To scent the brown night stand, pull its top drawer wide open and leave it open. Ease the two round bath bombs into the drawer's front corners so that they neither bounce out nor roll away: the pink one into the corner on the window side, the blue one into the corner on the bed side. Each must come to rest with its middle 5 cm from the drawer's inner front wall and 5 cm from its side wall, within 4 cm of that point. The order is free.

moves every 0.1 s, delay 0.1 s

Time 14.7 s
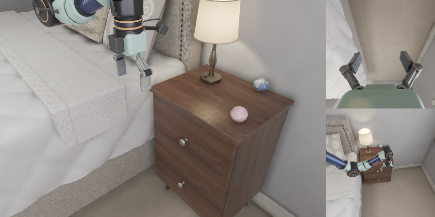C534 R482574392500600500564500423096e425539438

hold
B502497500
B507490500
B515481500
B523471501
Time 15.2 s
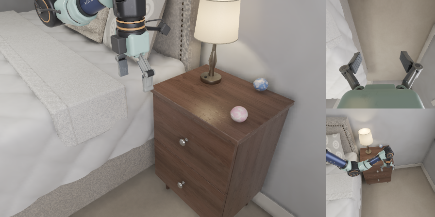C534 R484575391500600500564500423096e427539438

B529462501
B534455501
B539450500
B541447500
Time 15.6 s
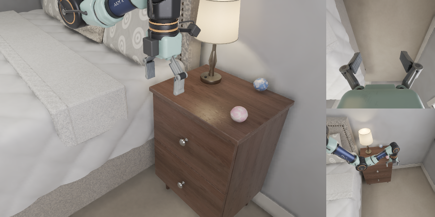C534 R504574387500600500564500423096e445539434

B542446501
B541447501
B539449501
B536453501
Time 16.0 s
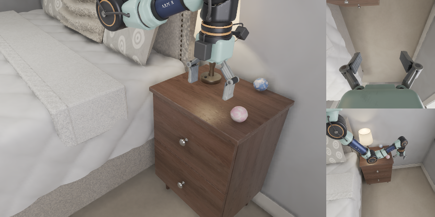C534 R532574381500600500564500423096e472539428

B530460501
B524468500
B516479500
B509489500
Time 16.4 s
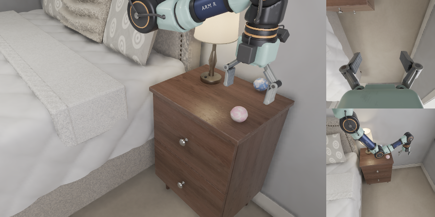C534 R551574377500600500564500423096e493539423

hold
hold
hold
hold
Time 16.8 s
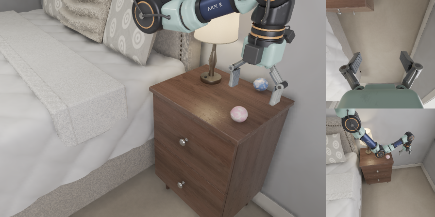C534 R553574377500600500564500424096e496539423

hold
R500502500
R500506500e500506500
R500512500e500513500
R500519500e500519500
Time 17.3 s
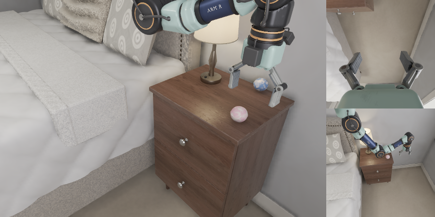C534 R553576377500600500564500424096e496539423

R500524500e499522500
R500527500e499523501
R500526500e499523501
R500523500e500522500
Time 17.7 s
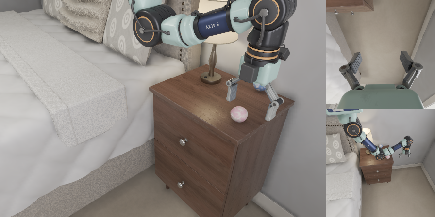C534 R553586377500600500564500424096e496548423

R500521500e500522500
R500521500e500522500
R500522500e500522500
R500522500e500522500
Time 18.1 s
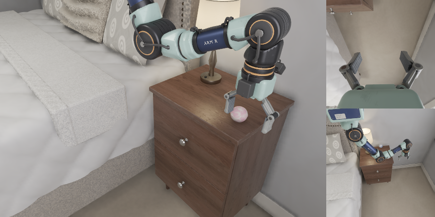C534 R553595377500600500564500424096e496557423

R500522500e500522500
R500520500e500521500
R500520500e500521500
R500521500e500522500
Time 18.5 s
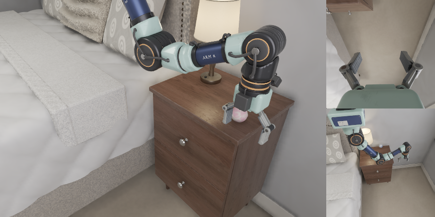C534 R553604377500600500564500424096e496566423

R500522500e500522500
R500520500e500522500
R500514500e501520499
R500507500e501512499
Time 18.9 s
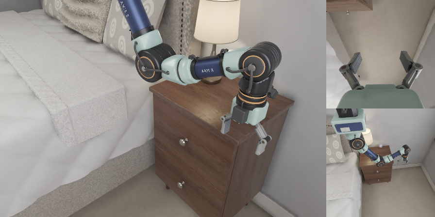C534 R553613377500600500564500424096e496575423

hold
hold
hold
hold
R496505507501500499500
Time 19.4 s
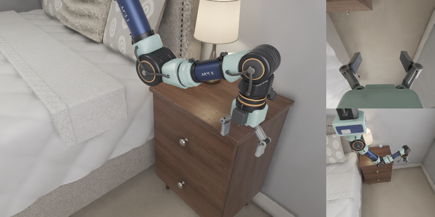C534 R553614377500600500564500424096e496578423

R491510515502500498495
R484518526504500496500
R480523533505500494492
R477527539506500494500
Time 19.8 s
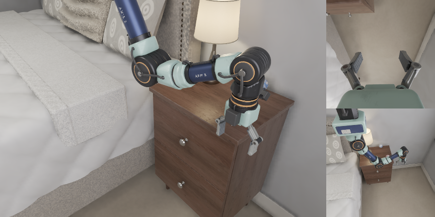C534 R550617382503600503564500424091e491581427

R475529543506500493496
R475530544506500493500
R473531545507500493496
R474530543507500493500
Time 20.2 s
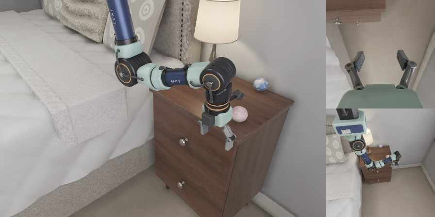C534 R540629399513599510564500423084e475587440

R475529543506500492496
R474529544506500493500
R474529544507500493496
R474529543507500492500
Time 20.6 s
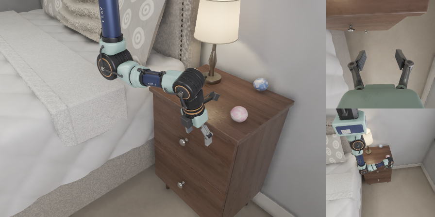C534 R530641417522596519564500423076e457588454

R474529543506500492495
R474530544506500493500
R477531543506500493494
R485537540505501494500
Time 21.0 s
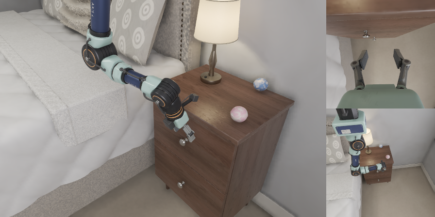C534 R520653435532591527564500424068e442584466

R494542535504500495493
R506545527
R514543520501500498497
R516537515
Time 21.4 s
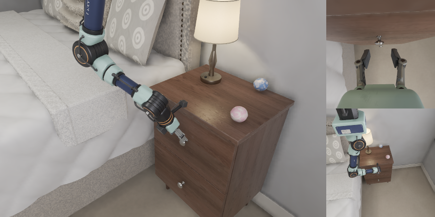C534 R516669450538587532564500423056e436583465

R513528510500500500500
R510520507
R509515505500500500460
R505509503500500500460
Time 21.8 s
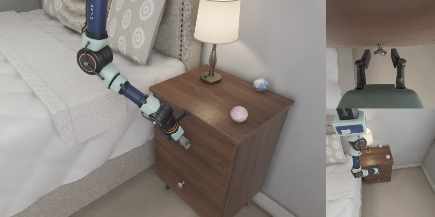C534 R522682455538587532564500423054e442586457

R501504501500500500460
R501501500500500500462
hold
hold
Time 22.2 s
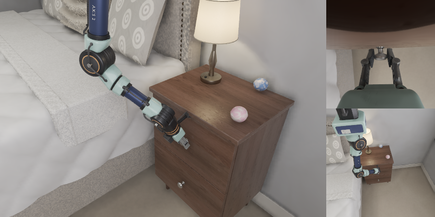C534 R523685456538587533564501423033e444586456

R497500495
R490500490
R480500482
R469500473
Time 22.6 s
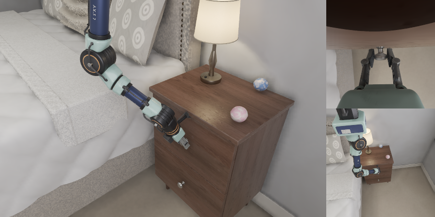C534 R522685456538586533564501423033e444586457

R461500466
R458500463
R457501462498501501500
R455501461
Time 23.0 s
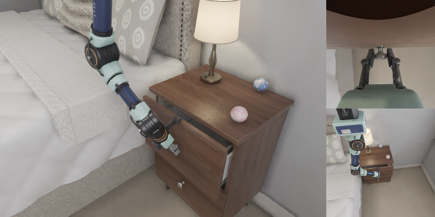C534 R509684445539586534565501424034e447585468

R455502460
R454502460
R453502459
R452502458
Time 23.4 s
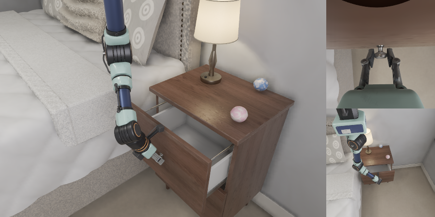C534 R492684431540585533564500423034e461586470

R453502459
R455502461
R461502466
R467502471
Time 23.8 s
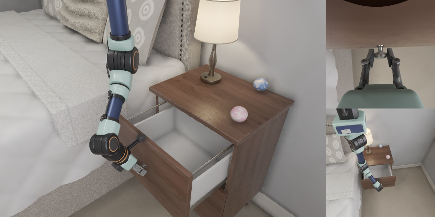C534 R476684417540585533564499423034e465588457

R475502477
R481502483
R488502489
hold
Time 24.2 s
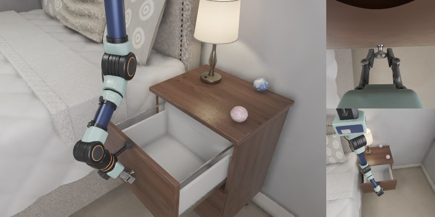C534 R467684409540586533564500423034e463589448

hold
R496502496499500502524
R498501498
R499501499
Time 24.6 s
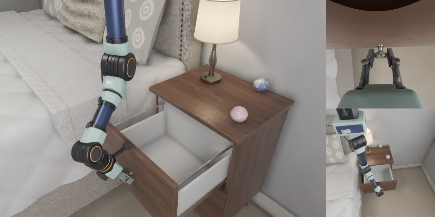C534 R466684409540586533564500423034e463589448

R499499500
R497492498
R494482496500500501522
R491469492499501502500
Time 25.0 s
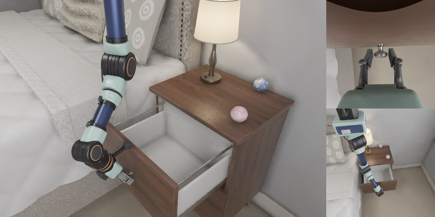C534 R465683409538587532564500423048e463589450

R490458490497502504504
R493449493494504507500
R496445497492506511505
R499442499491507513500
